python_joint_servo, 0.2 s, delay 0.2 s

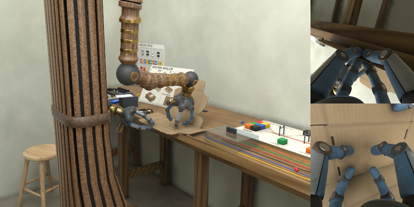R joints 40 -10 -48 93 16 -84 -41, 460 -5 32, -1 41 -91, 69 66 29, 59, tips 0 -39 178, 40 0 179, 0 40 179, -40 0 179. L joints -56 -38 4 84 31 24 -48, 326 84 6, 73 -57 -37, 2 57 -82, 6, tips 0 13 179, 15 3 182, 0 -12 180, -16 -4 183. Torso joints 628. Base. Camera -650 -1582 594, 51 83 -23, 85 -52 -1
right.servo_j([0.705, -0.181, -0.843, 1.619, 0.283, -1.459, -0.710])
right.gripper.move(0.059)
right.move_thumb(0.000, -0.039, 0.178)
right.move_index(0.040, 0.000, 0.179)
right.move_middle(0.000, 0.040, 0.179)
right.move_ring(-0.040, 0.000, 0.179)
left.servo_j([-0.972, -0.669, 0.077, 1.465, 0.539, 0.423, -0.843])
left.gripper.move(0.006)
left.move_thumb(0.000, 0.013, 0.179)
left.move_index(0.015, 0.003, 0.182)
left.move_middle(0.000, -0.012, 0.180)
left.move_ring(-0.016, -0.004, 0.183)
torso.move(0.628)
base.move(0.000, 0.000, 0.000)

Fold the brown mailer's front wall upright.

right.servo_j([0.709, -0.187, -0.835, 1.602, 0.298, -1.436, -0.731])
right.gripper.move(0.072)
right.move_thumb(0.000, -0.052, 0.182)
right.move_ring(-0.046, 0.001, 0.181)
left.servo_j([-0.976, -0.669, 0.080, 1.468, 0.541, 0.415, -0.840])
left.gripper.move(0.000)
left.move_thumb(0.000, -0.012, 0.163)
left.move_index(-0.022, 0.000, 0.154)
left.move_middle(0.000, 0.024, 0.154)
left.move_ring(0.024, 0.000, 0.153)
